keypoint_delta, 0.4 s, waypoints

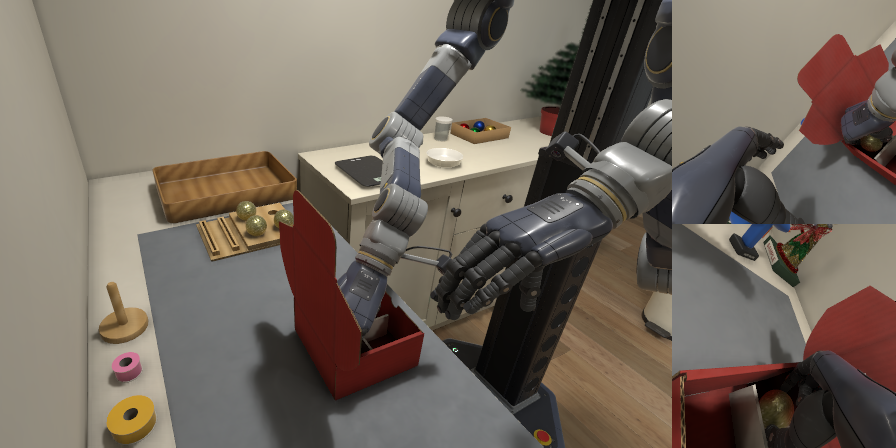R 25 498 453, -29 96 -1, -32 -11 -94, 27, tips 14 16 124, 15 73 125, 6 44 67, -10 42 59, -22 40 54. L 177 300 351, -23 97 -12, 94 25 22, 96, tips 15 12 123, 21 -106 124, 4 -106 125, -13 -107 122, -28 -104 102. Base. Camera 545, 1 51 86, 100 -3 0

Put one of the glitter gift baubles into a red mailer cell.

R500502500498500496501501504t500499500i500499500m500500500r500500500l500500501 L500500500 B500500500
